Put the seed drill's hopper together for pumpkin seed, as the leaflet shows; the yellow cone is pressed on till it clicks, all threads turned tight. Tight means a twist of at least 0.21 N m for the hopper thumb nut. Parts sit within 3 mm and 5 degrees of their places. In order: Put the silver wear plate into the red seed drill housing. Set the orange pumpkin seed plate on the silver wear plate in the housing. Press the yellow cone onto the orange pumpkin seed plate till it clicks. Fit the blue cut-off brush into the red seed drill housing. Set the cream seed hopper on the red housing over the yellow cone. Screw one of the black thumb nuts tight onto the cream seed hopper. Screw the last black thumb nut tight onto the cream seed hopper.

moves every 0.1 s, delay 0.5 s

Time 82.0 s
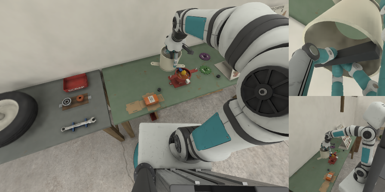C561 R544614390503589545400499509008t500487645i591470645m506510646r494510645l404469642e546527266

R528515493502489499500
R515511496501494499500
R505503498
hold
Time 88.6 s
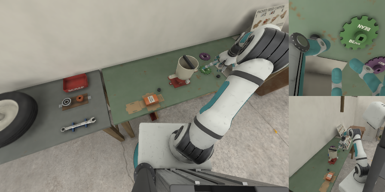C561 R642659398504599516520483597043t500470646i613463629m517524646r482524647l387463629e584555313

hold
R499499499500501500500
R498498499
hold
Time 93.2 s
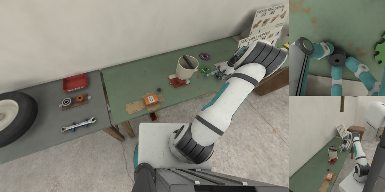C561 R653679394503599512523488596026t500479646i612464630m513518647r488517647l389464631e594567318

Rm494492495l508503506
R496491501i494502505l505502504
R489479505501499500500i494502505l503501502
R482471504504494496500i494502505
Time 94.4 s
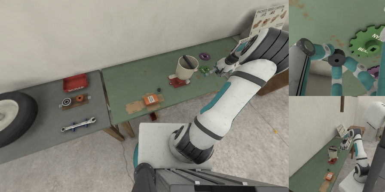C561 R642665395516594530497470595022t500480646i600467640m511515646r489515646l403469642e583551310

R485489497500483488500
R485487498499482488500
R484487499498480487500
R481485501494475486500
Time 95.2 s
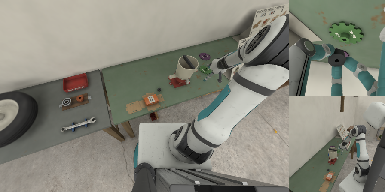C561 R629655392528579554438472573022t500480646i600467640m511515646r489515646l404469642e570537296

R482488504478471499500
R484490504476473502500
R484492504476474505500
R482494503476474508500
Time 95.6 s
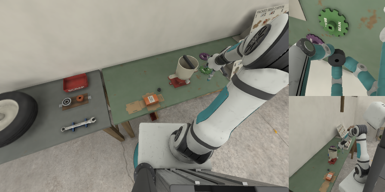C561 R619648394520584551408497540022t500480646i600467640m511515646r489515646l404469642e565535292

R479497500479476509500
R475504496486484507500
R475508493492492504500
R484505494
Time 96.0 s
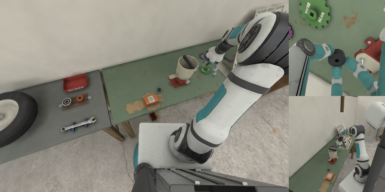C561 R611644395504597525400504498022t500480646i600467640m511515646r489515646l404469642e566537297

R495501497500499501500t500513493r505490495l497499498
hold
hold
hold
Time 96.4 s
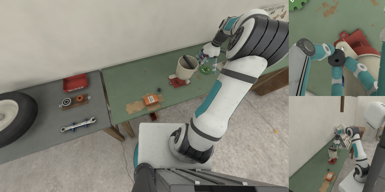C561 R601644394490599498405489469022t500480646i600467640m511515646r489515646l404469642e568544308

hold
R501500499
hold
hold
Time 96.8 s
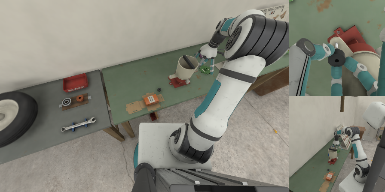C561 R598645393488599496406488467022t500480646i600467640m511516646r489515647l403468642e568544309

hold
R499499499500500499500
R498501498502500498500
R496502497504500498500
R495503496504500499500m496492496r506490494
R497503498502500499500
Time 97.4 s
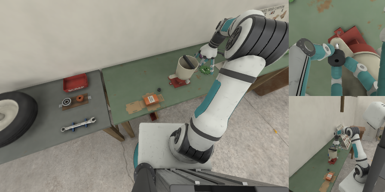C561 R599646393488599496406488468022t500480646i600467640m511516646r489515647l403468642e568544309

R499504499
R500504500
R500504499
R500504499
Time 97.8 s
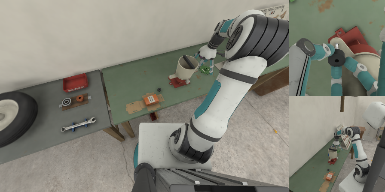C561 R598646393491600500406491467022t500480646i600467640m511516646r489515647l403468642e567543308

R500504499
R500503499
R500503499
R500504499
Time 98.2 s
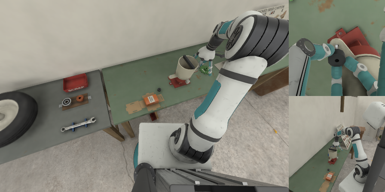C561 R597648393491600501406492467022t500480646i600467640m512515646r489515646l403468642e566543307

R501504499
R501504499
R500504499
R500504499
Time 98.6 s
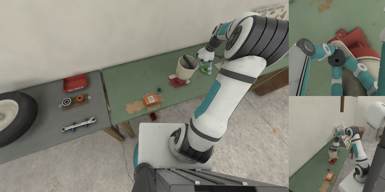C561 R597650393491600501406492467022t500480646i600467640m512515646r489515646l403468642e567543308

R500503499
hold
hold
R502502498499500501500t500509495m496495497r504493496
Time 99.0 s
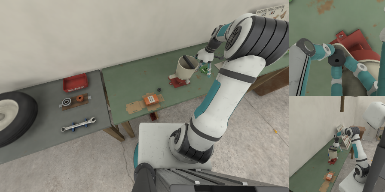C561 R597653393491600501406492467022t500480646i600467640m512515646r489515646l403468642e567544309

R505503497498500503500t500503499m499499499r501498499l499500500
R509504497498500505500t500499500m501500500r500499500
R512506496497500506500m501500500r500499500
R514506495496500506500t500497501m501499500r501498499
R514505495496500506500r503496497l501500501
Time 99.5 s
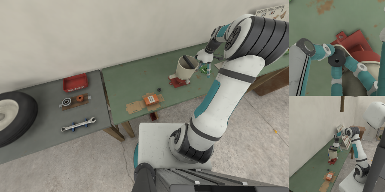C561 R597653393491600501406492467022t500480646i600467640m512515646r489515646l403468642e567544309

R514505495496500505500t500496500i501500499m502502499r504494496l500500501
R514505496496500504500t500492500i505498496m504506500r504495495l494498496
R515504500t500489500i507498494m506509500r505494493l490497492
R517503504t500488501i509497493m507510501r505493493l492497494
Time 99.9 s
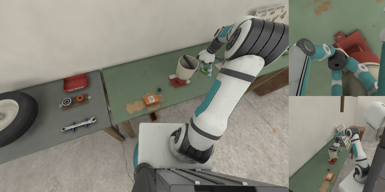C561 R600655392485599498407485468028t500481645i600467640m512517646r485521649l402468641e571547312

R519501503t500488500i509497493m508510500r504490492
R520500498t500488500i507498494m508510500r505489492l491497492
R517499491500500500500t500490500m507509500r508492493l493498494
R511499487i503499497l494498494
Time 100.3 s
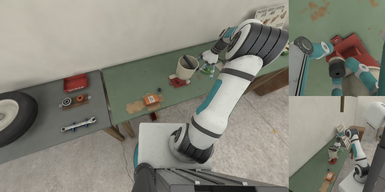C561 R604656391476597492408475469043t500476646i600467640m514519646r476533651l401468641e576551315

R504499485r503502500l496499496
R497499485r502504502l497499497
R491499489r501506503l496499496
R486500493r499508504l496499496
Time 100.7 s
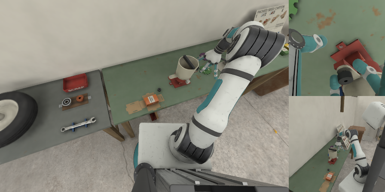C561 R610657393476597492408475469064t500461646i610464631m522530646r471532645l394465635e579555316

R484501499r497510505
R484501505r493511506l498499498
R488501511r491511505
R494500515r488507504
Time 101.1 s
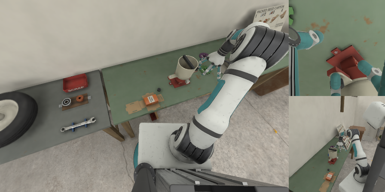C561 R612656387475597492408474469068t500455646i611464631m526536646r477529641l391464632e579552314

R502499515r488503502l496499496
R509499512r489497501
R513499506r493493500
R515498500r498491499
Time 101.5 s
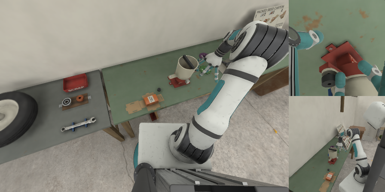C561 R607656387475597492409474469070t500455647i611464631m527536646r483535644l390464632e576550313

R515498493r502489499
R512499488r507488498
R505499485r510487498
R498499484r515492498
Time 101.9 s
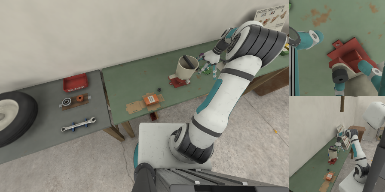C561 R607657392476597491409474469081t500455647i611464630m527536646r471547648l390464632e577554316

R491500486r514498499
R486501491r513505500
R483501498r508511502
R483502504r501515503
